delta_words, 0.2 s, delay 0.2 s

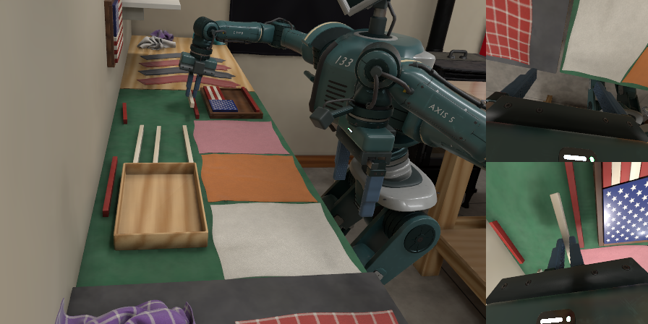R -132 463 1464, -19 98 -3, 97 19 18, 11. L 209 362 685, 0 100 0, -16 0 99, 110. Base. Camera 535, 3 43 90, 100 -8 0

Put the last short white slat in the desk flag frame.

R right 36 up 1 away 56 tipaway 0 close 2
